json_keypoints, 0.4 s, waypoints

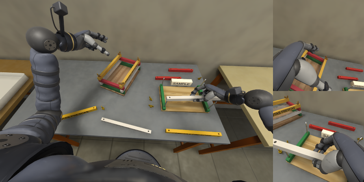R 471 -237 152, -11 55 -83, 98 22 2, 13, tips 15 34 123, 24 62 125, 6 62 124, -10 43 56, -22 41 51. L 535 232 360, 35 -73 -58, -91 -42 -1, 96, tips 15 12 123, 23 -106 124, 6 -106 125, -10 -40 67, -22 -39 60. Base. Camera 122 13 624, 58 11 -81, 18 -98 0
{"right": {"points": [484.0, -302.9, 251.8, 455.4, -240.7, 151.9, 487.3, -233.5, 152.6], "thumb": [15.0, 34.3, 123.2], "index": [24.1, 62.1, 125.0], "middle": [5.8, 62.1, 124.5], "ring": [-10.0, 42.9, 55.8], "little": [-21.7, 41.4, 50.7]}, "left": {"points": [493.3, 320.5, 430.7, 482.3, 207.9, 360.2, 587.4, 257.0, 360.8], "thumb": [15.1, 12.3, 123.0], "index": [23.3, -105.5, 124.3], "middle": [5.9, -106.1, 125.3], "ring": [-9.8, -40.1, 66.6], "little": [-21.7, -39.1, 60.0]}, "base": [0.0, 0.0, 0.000]}

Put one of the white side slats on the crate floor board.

{"right": {"points": [485.0, -304.1, 247.0, 462.7, -240.7, 147.1, 482.2, -236.3, 147.5], "thumb": [17.0, 52.1, 116.4], "index": [22.5, 52.9, 122.0], "middle": [5.5, 53.3, 120.5], "ring": [-10.4, 42.5, 55.8], "little": [-21.3, 41.4, 50.7]}, "left": {"points": [493.1, 321.0, 430.7, 482.1, 208.4, 360.2, 587.2, 257.4, 360.9], "thumb": [15.0, 12.0, 123.1], "index": [22.6, -105.6, 124.3], "middle": [5.5, -106.2, 125.3], "ring": [-9.8, -40.7, 66.4], "little": [-21.3, -39.7, 60.8]}, "base": [0.2, 0.0, 0.000]}
